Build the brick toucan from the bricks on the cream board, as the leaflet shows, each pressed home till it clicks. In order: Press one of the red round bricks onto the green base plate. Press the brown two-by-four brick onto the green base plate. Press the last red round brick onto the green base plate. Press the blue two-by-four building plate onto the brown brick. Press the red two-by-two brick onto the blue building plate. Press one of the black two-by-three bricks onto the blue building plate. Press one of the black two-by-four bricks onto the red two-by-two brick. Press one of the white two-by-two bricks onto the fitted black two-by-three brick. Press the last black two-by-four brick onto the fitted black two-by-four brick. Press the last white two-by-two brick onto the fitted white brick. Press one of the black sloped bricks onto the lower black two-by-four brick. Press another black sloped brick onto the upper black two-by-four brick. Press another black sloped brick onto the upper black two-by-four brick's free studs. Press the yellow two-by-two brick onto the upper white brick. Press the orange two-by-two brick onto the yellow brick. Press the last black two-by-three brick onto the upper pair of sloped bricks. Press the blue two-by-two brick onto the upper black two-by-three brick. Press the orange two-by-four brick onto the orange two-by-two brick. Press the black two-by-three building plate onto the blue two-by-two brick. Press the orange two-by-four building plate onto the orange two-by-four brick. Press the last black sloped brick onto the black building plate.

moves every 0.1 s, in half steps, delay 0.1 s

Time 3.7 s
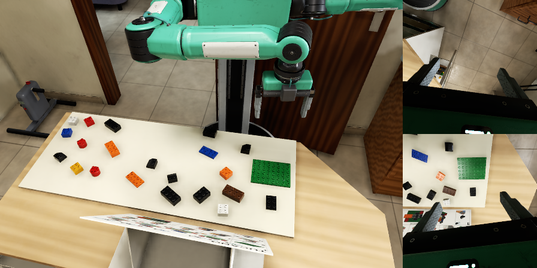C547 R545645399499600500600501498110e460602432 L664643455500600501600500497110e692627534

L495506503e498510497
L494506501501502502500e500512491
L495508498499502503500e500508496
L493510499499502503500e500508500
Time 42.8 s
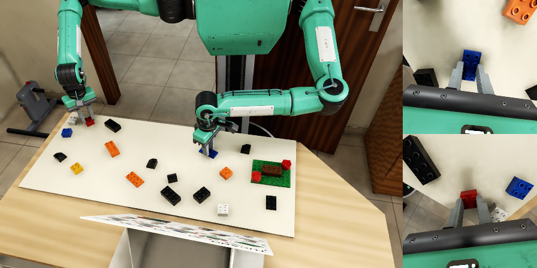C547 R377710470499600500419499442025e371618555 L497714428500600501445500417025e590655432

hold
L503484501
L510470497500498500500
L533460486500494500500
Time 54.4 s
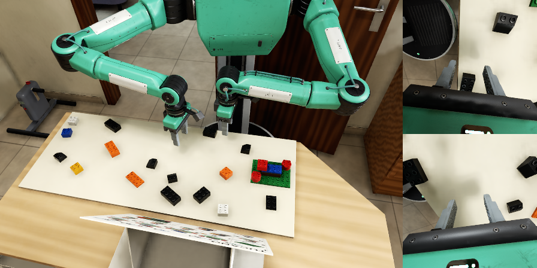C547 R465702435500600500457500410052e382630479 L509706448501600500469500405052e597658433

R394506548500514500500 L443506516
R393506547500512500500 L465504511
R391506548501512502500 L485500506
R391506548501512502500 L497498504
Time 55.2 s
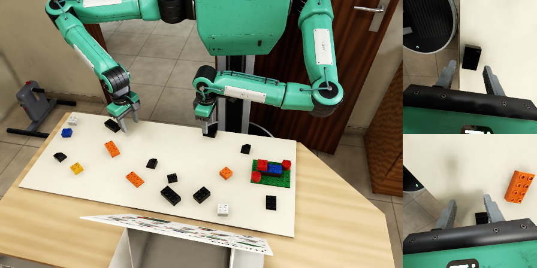C547 R417705456500600500441500419052e367623533 L496707451500600500468500405052e587658434

R438504528501506502500
R460500518
R480498509
R496498505
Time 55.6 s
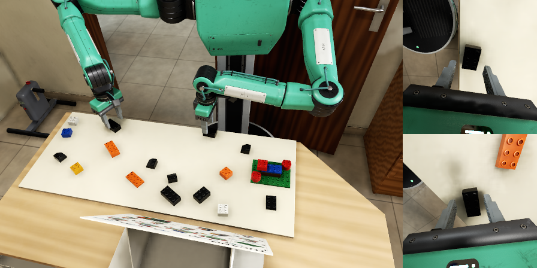C547 R404706462500600500438500422052e368620541 L497707451500600500468500405052e588658434

hold
hold
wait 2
R505498502 L504498503
R507498501 L505498502
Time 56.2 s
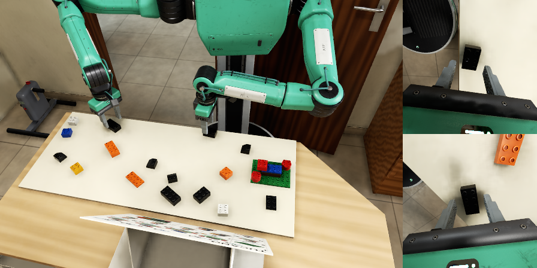C547 R404706462500600500438500422052e368620541 L497707451500600500468500405052e588658434

hold
hold
hold
R501506502500502500500 L501506502
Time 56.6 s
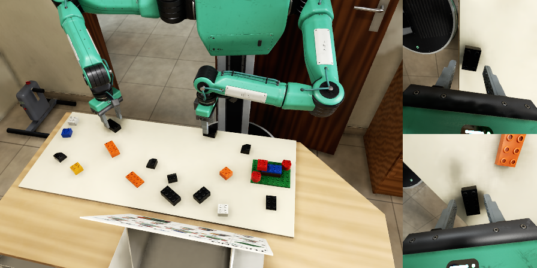C547 R405706462500600500438500421052e368621541 L497707451500600500468500405052e588658434

R501514502 L501512502498502501500
R503516501 L501514502
R503514501 L503514501
R503506501500502500500 L503508501
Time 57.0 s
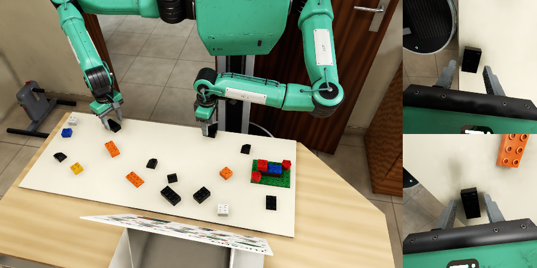C547 R405710461500600500437500422052e368621539 L497710451500600500467500406052e588660434

R503500501
L501498502
hold
R501498502500500500460 L501498502500500500460
R501498502500500500460 L501498502500500500460
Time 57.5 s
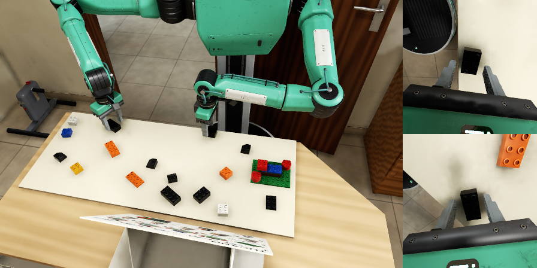C547 R405710461500600500437500423044e368621539 L497711451500600500467500406052e588660434

R503498501500500500460 L503498501500500500460
R503498501498500501475
hold
L502498503500500500460
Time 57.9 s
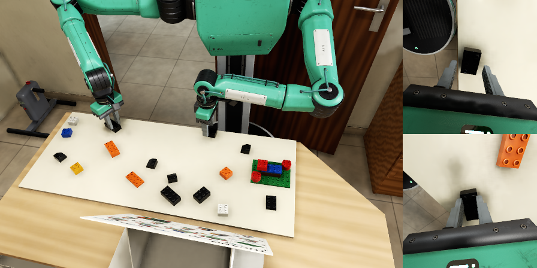C547 R405710461499600500437499423025e368621539 L497711451500600500467500406027e588660434

L502498503500500500473
L501500502
hold
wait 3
L503484501
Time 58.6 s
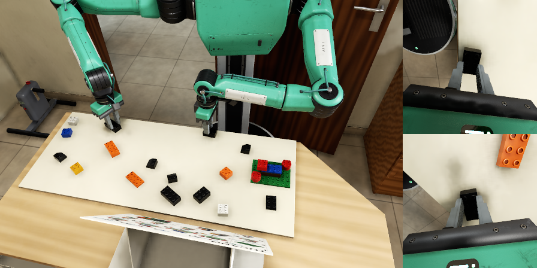C547 R405710461499600500437499423025e368621539 L497711451500600500467500406025e588660434

L509468495
L528458477
L550454458500498500500
L570456440500494500500
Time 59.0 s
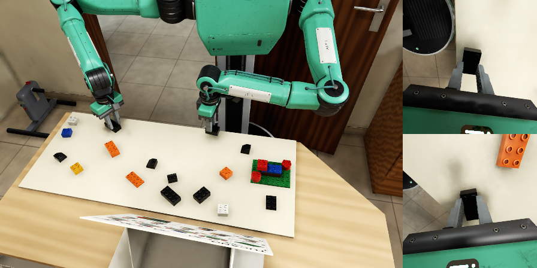C547 R405710461500600500437500423025e368621539 L503703446500600500467500405025e594655432

L582460430500494500500
L587462426500494500500
L587462426500494500500
L587462426502494499500
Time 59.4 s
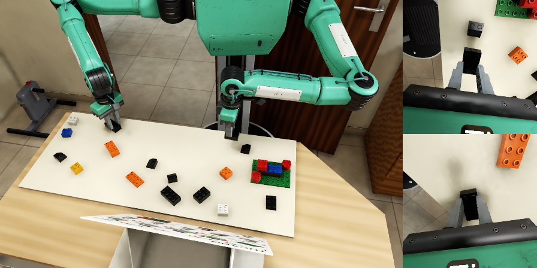C547 R405710461499600500437499423025e368621539 L521694430499600500472500404025e614649433

L586462424502492499500
L584464425500492500500
L585466427500494500500
L581480429500494500500
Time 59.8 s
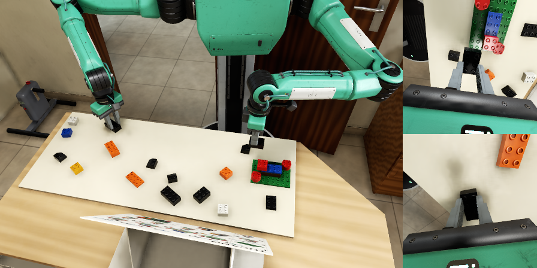C547 R405710461499600500437499423025e368621539 L540687413499600501477501403025e629643436

L574502435500494500500e543484515
L550540458e526506513
L521570484499496498500
L505566497
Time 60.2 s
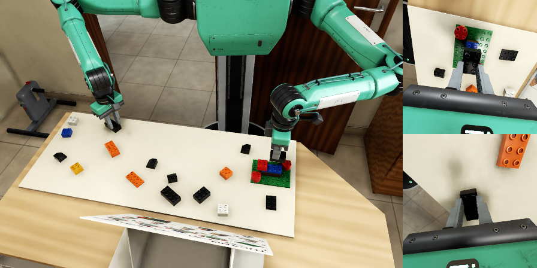C547 R405710461499600500437499423025e368621539 L551694403500600502481502402025e636645439

L503544501498500501500
L502520503
hold
R502498503
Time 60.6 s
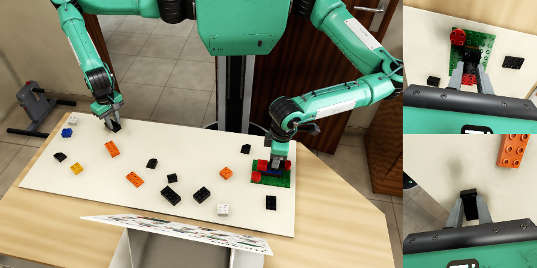C547 R405710461499600500437499423025e368621539 L551701403499600501481501402025e636648440

L501498502
hold
L497502504
L496506505499500498500
L495508503
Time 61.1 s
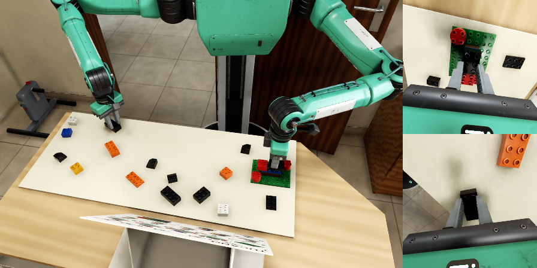C547 R405710461499600500437499423025e368621540 L550701403500600501481501402025e635648440

L496506500
L499504503
L503504505
L503518505
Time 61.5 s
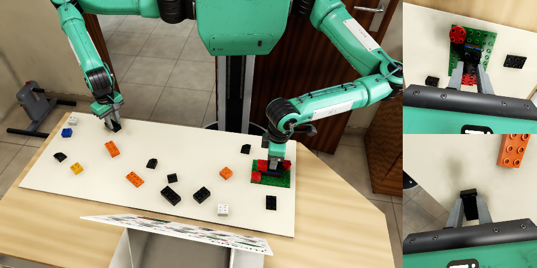C547 R405710461499600500437499423025e368621539 L549702403500600500481500402025e634649440

L502532503
L502530503
R502498499
L502514503
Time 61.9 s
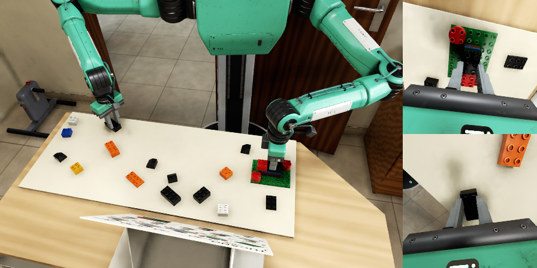C547 R405710462499600500437499423025e368621539 L549703403500600500481500402025e634649440

L504502503
L502500503
hold
R502498503500500500500
